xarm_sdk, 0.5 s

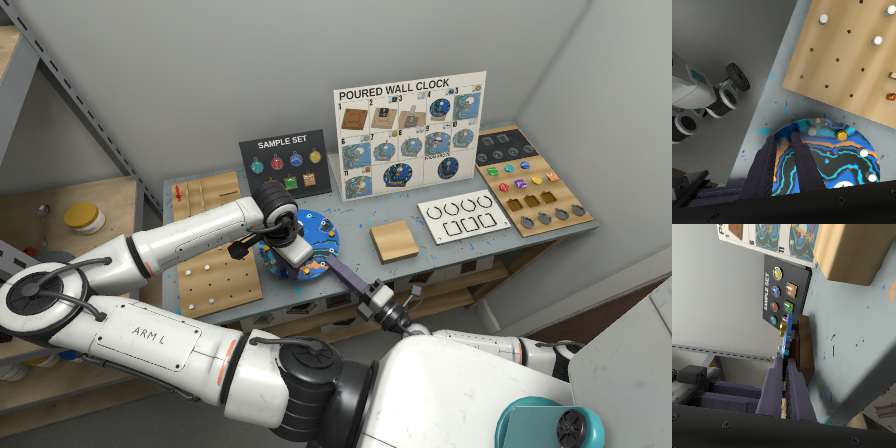R 336 309 42, 39 92 0, 0 0 -100, 6. L 273 391 60, 0 0 -100, 38 92 0, 24. Base. Camera 23 207 744, 51 16 -85, 36 -93 4
right.set_servo_cartesian([335.8, 309.4, 42.5, -90.0, 0.0, -23.0])
right.set_gripper_position(39)
left.set_servo_cartesian([272.6, 391.5, 59.8, -179.9, 0.0, 157.6])
left.set_gripper_position(157)
base.move(0.0, 0.0, 0.0)

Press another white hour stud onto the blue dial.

right.set_servo_cartesian([336.0, 309.4, 42.3, -89.9, -0.1, -23.0])
right.set_gripper_position(0)
left.set_servo_cartesian([257.4, 408.2, 84.3, -179.9, 0.0, 157.6])
